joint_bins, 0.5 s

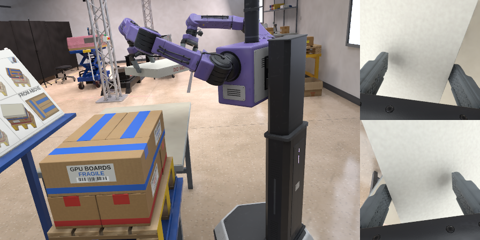R joints 127 37 67 78 -15 -100 70, 561 -151 381, 2 36 -93, 4 93 36, 94. L joints 125 36 67 71 -12 -106 62, 577 173 381, -2 -36 -93, 5 93 -36, 94. Torso joints 711. Base. Camera -573 1147 565, 66 -68 -32, -74 -67 -9

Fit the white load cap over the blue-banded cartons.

128 127 128 127 128 128 128 255 128 128 128 127 128 128 128 255 128 6 127 131
